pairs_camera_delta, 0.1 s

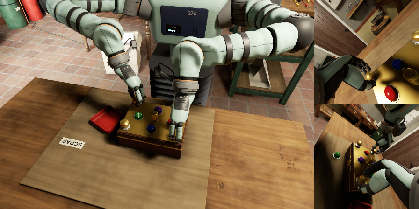R -68 -20 653, 1 71 71, 58 57 -58, 26, tips 13 21 104, 19 59 105, 6 59 105. L 51 74 554, 2 71 70, 16 -70 70, 27, tips 12 -19 104, 20 -59 105, 4 -59 105. Base. Camera 558, -2 -71 -70

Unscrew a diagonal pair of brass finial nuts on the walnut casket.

R: position x=+1 y=+0 z=-1 rotation rx=+0.5 ry=+19.6 rz=+19.3 grip=+1 thumb thumb_x=+0 thumb_y=-1 thumb_z=+0 index index_x=+1 index_y=+0 index_z=+0 middle middle_x=+0 middle_y=+0 middle_z=+0 | L: position x=+1 y=+1 z=+0 rotation rx=+0.8 ry=+19.6 rz=+19.3 grip=+1 thumb thumb_x=+1 thumb_y=+0 thumb_z=+0 index index_x=+0 index_y=+0 index_z=+0 middle middle_x=+0 middle_y=+0 middle_z=+0 | base forward=+0 left=+0 turn_left=+0.0
